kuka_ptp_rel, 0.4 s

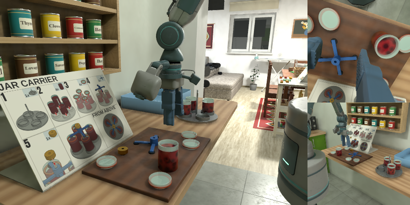R joints -6 33 118 -1 29 17, 503 50 133, 0 -1 -100, 17 99 -1, 65. Torso joints 344. Base. Camera 346 700 361, 29 -92 -25, -95 -30 0

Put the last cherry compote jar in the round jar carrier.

PTP_REL {A1 -9.76, A2 1.36, A3 -1.76, A4 -0.12, A5 0.38, A6 8.69}
